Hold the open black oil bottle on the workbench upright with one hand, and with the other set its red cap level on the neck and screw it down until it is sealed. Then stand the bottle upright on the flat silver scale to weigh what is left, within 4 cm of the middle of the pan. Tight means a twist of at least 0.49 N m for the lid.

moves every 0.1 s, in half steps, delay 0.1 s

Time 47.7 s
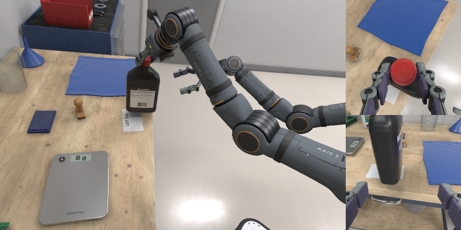C543 R524629435408534478477501597100e641631402 L491597416461577550579501561038e567597342

L448492369500476500500
L451492369500476500500
L454492369500476503500
L454490369500476503500
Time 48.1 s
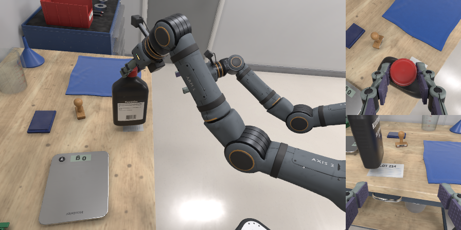C543 R525628436409534477476500597100e642632403 L482596395455577545571500571038e561602333

L452492371498476501500
L451492369500476500500
L452494371500476500500
L452492371500476503500
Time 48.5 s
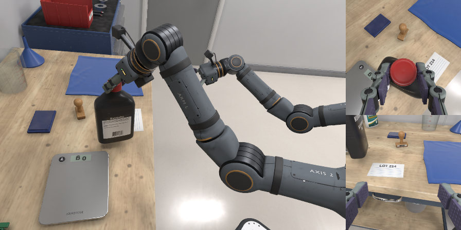C543 R526628436409534477476500597100e642632404 L473596375450577539561500579038e557605322

L453492372500476503500
L453492372500476503500
L456492375500476500500
L458492381500476500500
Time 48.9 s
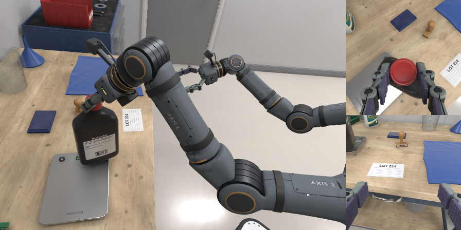C543 R526628436409534477476500597100e642632404 L465597355445577532550500586038e553605310

L463494392498480501500
L470498410500482503500
L482506436
L491516459501492502500
